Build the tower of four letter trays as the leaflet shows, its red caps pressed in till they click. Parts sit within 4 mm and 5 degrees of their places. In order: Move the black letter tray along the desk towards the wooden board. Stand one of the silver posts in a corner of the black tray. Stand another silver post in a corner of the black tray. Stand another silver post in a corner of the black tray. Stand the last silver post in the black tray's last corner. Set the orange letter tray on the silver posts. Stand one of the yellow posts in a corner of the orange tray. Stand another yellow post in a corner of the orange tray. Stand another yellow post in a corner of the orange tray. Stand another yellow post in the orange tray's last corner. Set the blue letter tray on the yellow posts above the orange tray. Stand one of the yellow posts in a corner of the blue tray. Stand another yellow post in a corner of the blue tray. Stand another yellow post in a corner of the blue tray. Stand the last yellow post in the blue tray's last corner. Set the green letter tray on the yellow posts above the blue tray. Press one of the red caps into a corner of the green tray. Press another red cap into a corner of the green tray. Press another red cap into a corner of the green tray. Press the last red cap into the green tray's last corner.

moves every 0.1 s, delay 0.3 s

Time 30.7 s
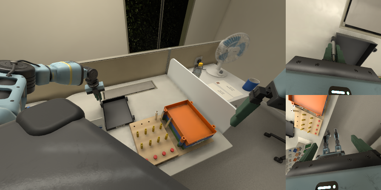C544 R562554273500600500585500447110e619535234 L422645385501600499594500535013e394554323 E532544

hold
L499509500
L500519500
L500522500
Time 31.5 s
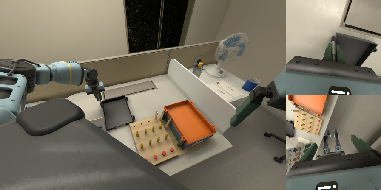C544 R562554273500600500585500447110e619535234 L421648385501600499594499535013e395554324 E532544

hold
L500495499
L500486499
L500478500
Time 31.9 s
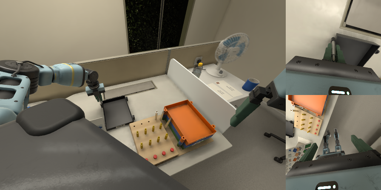C544 R562554274500600500585500447110e619535235 L421650386501600499594499535013e396555325 E532544

L500479500
L500487500
hold
L500500500
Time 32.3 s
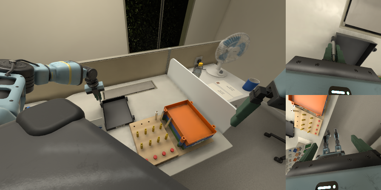C544 R562554273500600500585500447110e619535234 L421644385501600499594499535013e394553323 E532544

hold
hold
hold
L500509500
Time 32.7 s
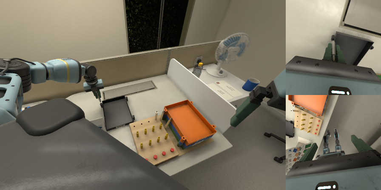C544 R562554273500600500585500447110e619535234 L421641385501600499594499535013e393552323 E532544

L500518500501500501500
L500520500
L500517500
L500511500
hold
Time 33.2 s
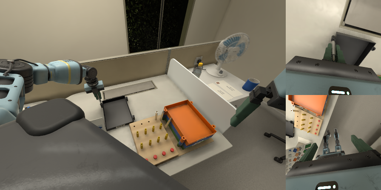C544 R562554273500600500585500447110e619535234 L421645385501600499594500535013e394554323 E532544

hold
L500501500
L500501500500500500513
hold
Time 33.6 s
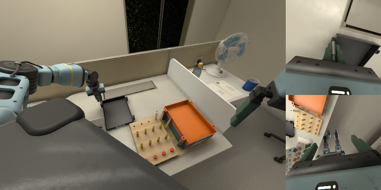C544 R562554273500600500585500447110e619535234 L421650385500600500594500535013e395556324 E532544

hold
hold
L500498500
L500487500e497492498
L500473500
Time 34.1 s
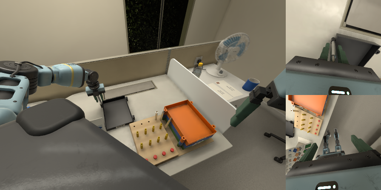C544 R562554273500600500585500447110e619535234 L421650385500600500594500535026e395556324 E532544

L500459500
L503454498500499500503
L517460493500493500500
L532474487500487500500
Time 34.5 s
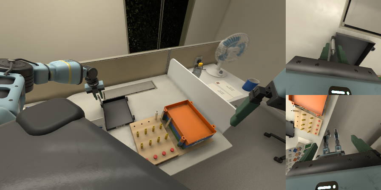C544 R562555274500600500585500447110e619535234 L422642385500600500594500535026e394553324 E532544

L542488484500483500500
L546497483500482500500e512496510
L548501482500482500500e515495512
L548501482500481500500
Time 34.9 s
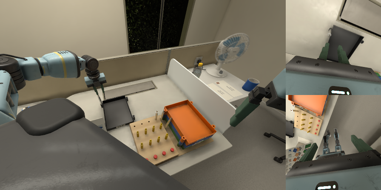C544 R562555274500600500585500447110e619535234 L429628382501600500590499544029e390549321 E532544

L548502481500481500500
L548501482500481499500
L548502481500481499500
L548502481500481500500e529497515
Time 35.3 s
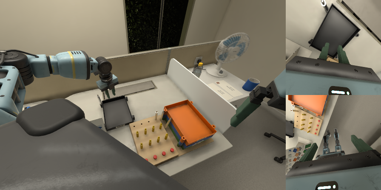C544 R562554273500600500585500447110e619535234 L452627373500600500571500570029e395547325 E532544

L548501482500481500500e532496515
L548501482500481499500e532498513
L547502481500481499500e534501512
L548501481500481500500e537500511
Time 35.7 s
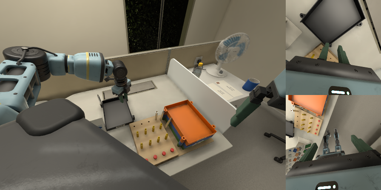C544 R562554273500600500585500447110e619535234 L473628365500600500549500587029e407547331 E532544

L548502481500481500500e540501510
L548501482501481499500e540501508
L547500482501481499500e541502505
L547500481500481500500e542503503
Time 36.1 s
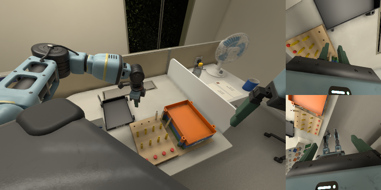C544 R562555274500600500585500447110e619535234 L494628357500600500522500598029e423547337 E532544

L547501481500481500500e544503501
L547504481500481500500e545505498
L548502482500482499500e544504495
L545505482500483499500
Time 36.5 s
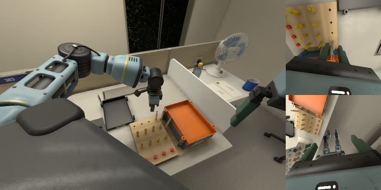C544 R562555274500600500585500447110e619535234 L515629349499600501493499600029e441547340 E532544

L534515486500486499500
L522519492501491499500
L510514496
L502505499500499500500
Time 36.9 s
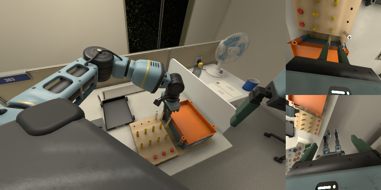C544 R562555274500600500585500447110e619535234 L534631341499600500467499594029e461550338 E532544

hold
L500500500
L500501500
L498508499
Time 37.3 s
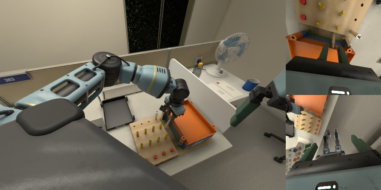C544 R562554274500600500585500447110e619535234 L538636339499600501462499592029e467554336 E532544

L497516499499500499500
L498522499
L499524500
L500524500e505511497
L500521501e505509497
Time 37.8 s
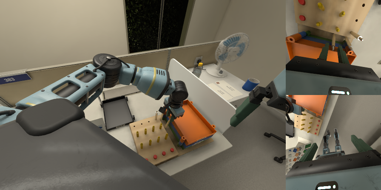C544 R562555274500600500585500447110e619535234 L538639339500600500462500592029e467556336 E532544

L500517501e504508497
L500514500
L500510500
L500505500
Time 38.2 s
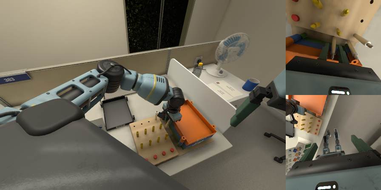C544 R562554273500600500585500447110e619535234 L537649339500600500462500592029e468561335 E532544

L500501500
L500501500500500500471
hold
L500500500
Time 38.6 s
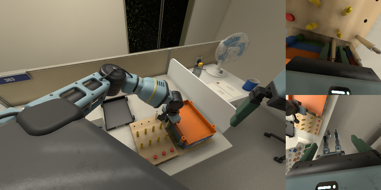C544 R562555274500600500585500447110e619535234 L538654339500600500462500592029e469564334 E532544

hold
L500498500
L500491500
L500483500
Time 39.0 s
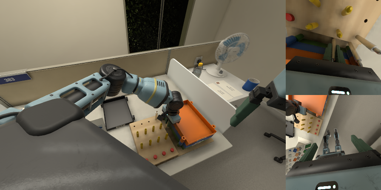C544 R562555274500600500585500447110e619535234 L538654339500600500462500592013e469564334 E532544

L500479500
L500478499
L500478499
L500478500
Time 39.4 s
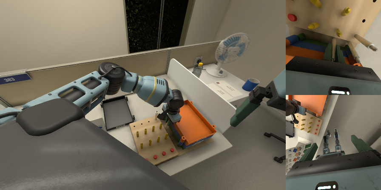C544 R562555274500600500585500447110e619535234 L538652339500600500462500592013e468562334 E532544

L500479500
L499479501e497485502
L494479505
L488478512501499499500
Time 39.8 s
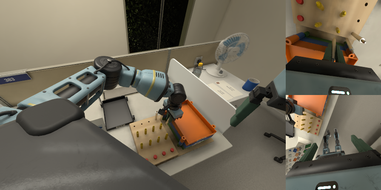C544 R562555274500600500585500447110e619535234 L538641339500600500462500592013e466557336 E532544

L479476519501498498500
L472473525501498497500
L467478529501498497500
L464488532501497497500e461491503
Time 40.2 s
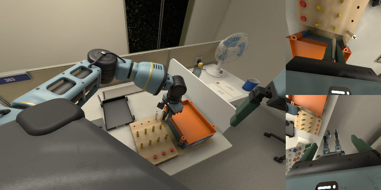C544 R562555274500600500585500447110e619535234 L535632341501600501461500592013e462551337 E532544

L463498534502497497500
L464506534502497497500
L464512533502497497500
L463514533502497497500
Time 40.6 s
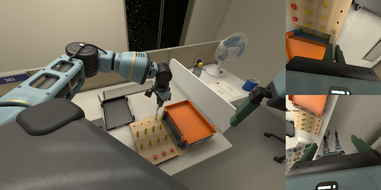C544 R562555274500600500585500447110e619535234 L521623354506600502458500591013e446546340 E532544

L464514533502497496500e473506496
L464514533502497496500e476505496
L464514532502497497500e478507495
L464515532502497497500e481509495
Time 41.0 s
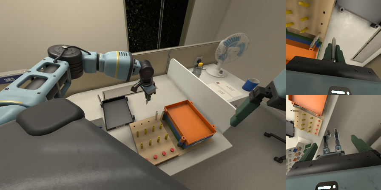C544 R562555274500600500585500447110e619535234 L505627368510599506454500589013e431549339 E532544

L465513533502497496500e484509495
L464515532502498497500e487510496
L464515532502498497500e490510496
L466514531502497497500e494511497
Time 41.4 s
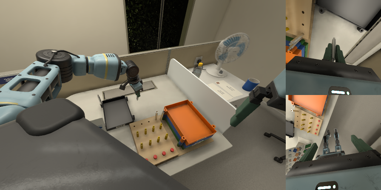C544 R562554274500600500585500447110e619535234 L489633383515598509450500586013e422552337 E532544

L472510527502497497500e497509498
L478509520501498498500e500508499
L488504511
hold
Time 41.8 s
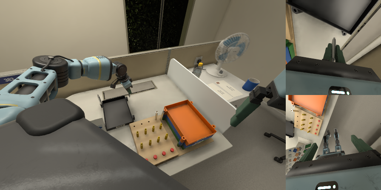C544 R562554273500600500585500447110e619535234 L474639397520597513446500584013e417557335 E532544

hold
hold
hold
hold
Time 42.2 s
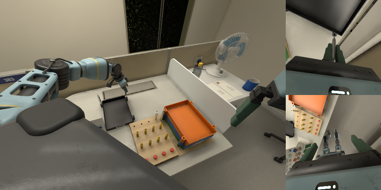C544 R562554273500600500585500447110e619535234 L468641402522597514445500583013e417559335 E532544

hold
hold
L501500500
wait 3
L498509499501500499500
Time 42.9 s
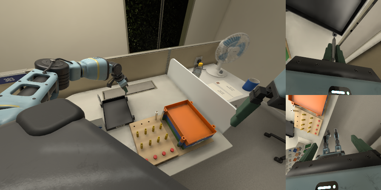C544 R562554273500600500585500447110e619535234 L468641402521597514445500583013e417559335 E532544

L497518499
L498521499
L500518500
L500511500
L500503500
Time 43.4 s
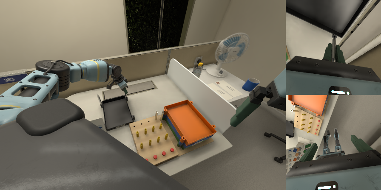C544 R562554273500600500585500447110e619535234 L467645402522596515445500583013e417561335 E532544

hold
hold
L500502500500500500513
hold
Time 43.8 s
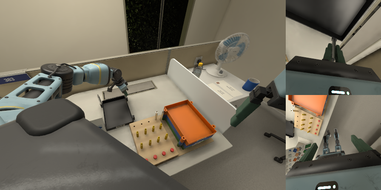C544 R562554273500600500585500447110e619535234 L467650402522596515445500583013e419563335 E532544

L500500500
hold
L500492500
L500481500
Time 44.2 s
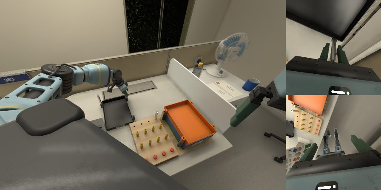C544 R562554273500600500585500447110e619535234 L467650402522596515445500583026e419564335 E532544

L499466501
L499455500e487476499
L504453495499500501503e490475499
L514460488498501502500e495480499
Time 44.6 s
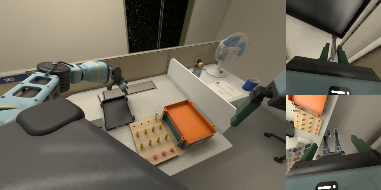C544 R562554273500600500585500447110e619535234 L467644402522596515445500583026e417561334 E532544

L525474480498501504500e504486502
L535491472497501506500e513491505
L542500468497502506500e521494507
L543503466496502507500e526497508
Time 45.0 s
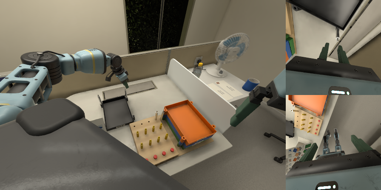C544 R562554274500600500585500447110e619535234 L470627400521597514445500584029e413552334 E532544

L543500466496501506500e530496508
L542503465496501506500e533498507
L543501466497502506500e536498506
L542503466497502507500e539499505
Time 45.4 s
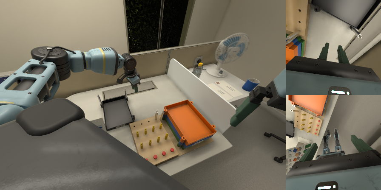C544 R562554273500600500585500447110e619535234 L489625384511599508447499585029e421549337 E532544

L542503466496502507500e542500503
L543500466496501506500e544500500
L543501466496501506500e545501497
L542503466497502506500e547504495
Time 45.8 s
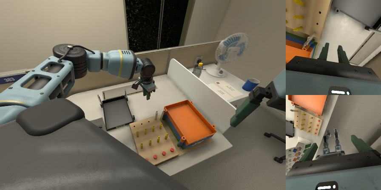C544 R562555273500600500585500447110e619535234 L507627369501600503450498586029e437548339 E532544

L534510472497502505500e540508493
L521519483498501503500
L509521492
L503512497
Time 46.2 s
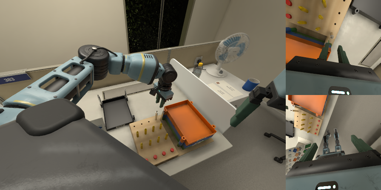C544 R562555273500600500585500447110e619535234 L524627356493600498452498587029e457549339 E532544

hold
hold
hold
L500509502499500500500
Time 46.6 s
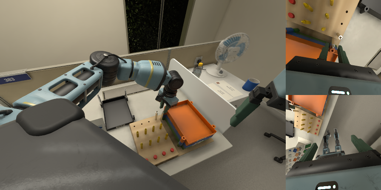C544 R562555274500600500585500447110e619535234 L530634351490599496452498588029e465553336 E532544

L501518503
L500525501
L500526501
L500526500
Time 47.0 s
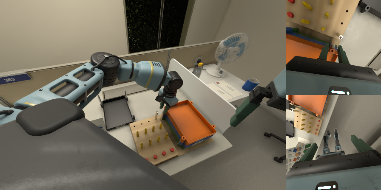C544 R562555274500600500585500447110e619535234 L530637352490599496452499588029e465554336 E532544

L500523500
L500519501e506508497
L500515501
L500509501
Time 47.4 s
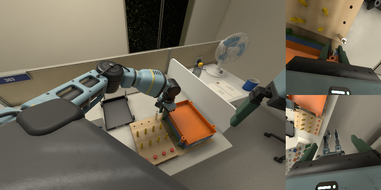C544 R562555274500600500585500447110e619535234 L530646352490599495452499588029e468561335 E532544

L500505499
L500502500
L500501500
hold
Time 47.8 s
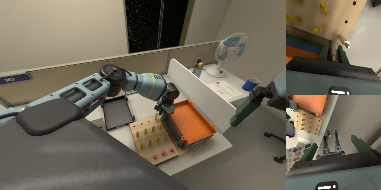C544 R562554273500600500585500447110e619535234 L530653352490599496452499588029e469564334 E532544

L500500500500500500471
hold
hold
hold
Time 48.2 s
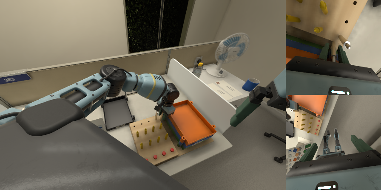C544 R562554273500600500585500447110e619535234 L530654352490599496452499588029e470565333 E532544

L500498500
L500491500
L500482500
L500477500
